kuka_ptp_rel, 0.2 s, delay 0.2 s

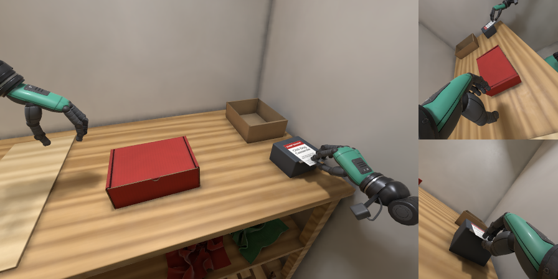R joints 63 85 -85 106 -88 -26 167, 572 -346 931, 74 22 -63, 60 19 77, 2, tips 15 38 124, 21 54 126, 4 56 125, -13 52 122, -28 52 110. L joints 74 52 -34 70 91 -102 -51, 546 356 1043, -8 5 -100, -40 91 7, 53, tips 15 -13 125, 21 -81 125, 4 -81 125, -12 -82 122, -27 -83 109. Torso joints 241. Base. Head -1 27. Camera 148 -2 1310, 82 -2 -57, -3 -100 0

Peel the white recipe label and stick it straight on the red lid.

R: PTP_REL {A1 0.52, A2 1.41, A3 0.84, A4 1.62, A5 1.17, A6 1.21, A7 -0.68}
R: GRIP(0.0)
R: SET_ring({ring_x 0.4, ring_y -1.8, ring_z -1.2})
L: PTP_REL {A1 -0.06, A2 0.08, A3 0.05, A4 0.15, A5 0.05, A6 0.01, A7 0.06}
